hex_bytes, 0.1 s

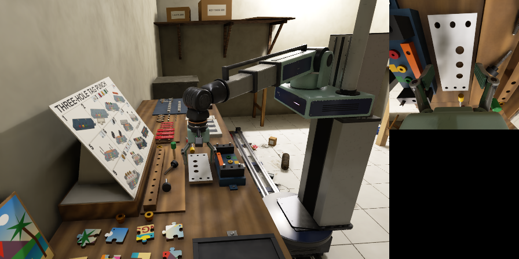R 2 403 692, 0 100 1, -100 0 -5, 83. Base. Camera 443, -1 37 93, 100 3 0

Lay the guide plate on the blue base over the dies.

7FB80382D80080080C15C800800800
